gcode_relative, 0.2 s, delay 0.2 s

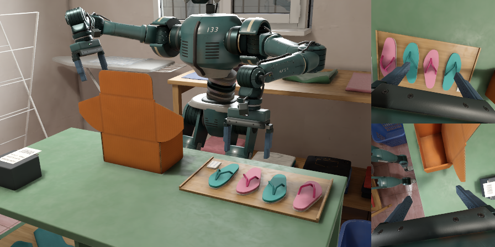R 505 -213 283, -2 28 -96, 100 8 0, 110. L 547 405 128, 13 2 -99, 1 -100 -2, 110. Base. Camera 1489 821 565, -79 -52 -33, -54 84 -3

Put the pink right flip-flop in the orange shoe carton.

T2 G91 G1 X-5.5 Y1.7 Z-1.2 A-0.3 B1.6 C1.1 S110.0
